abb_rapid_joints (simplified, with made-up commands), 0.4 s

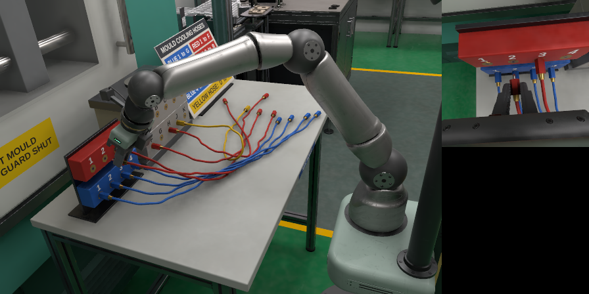R joints -7 29 39 74 -42 63 53, 623 296 149, 50 -1 -87, -2 -100 0, 16. Torso joints 347. Base. Camera 47 943 664, 37 -77 -52, -92 -39 -8
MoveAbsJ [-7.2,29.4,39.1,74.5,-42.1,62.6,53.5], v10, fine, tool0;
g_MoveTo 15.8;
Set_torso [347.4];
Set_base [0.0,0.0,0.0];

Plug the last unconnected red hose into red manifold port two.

MoveAbsJ [-7.6,30.6,38.8,72.5,-42.3,63.1,52.7], v30, fine, tool0;
g_MoveTo 0.0;
